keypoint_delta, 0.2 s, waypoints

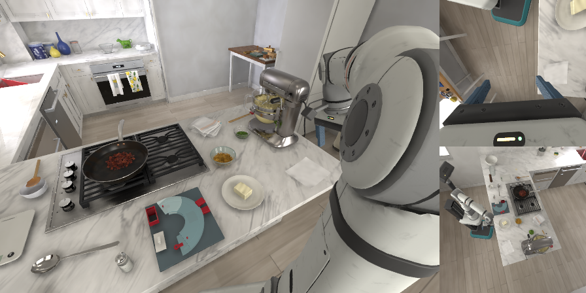R 334 339 410, 29 94 -16, -38 26 89, 100. Base. Head -7 39. Camera 736, 0 63 78, 100 0 0

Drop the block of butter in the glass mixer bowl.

R492519511529485507503504487
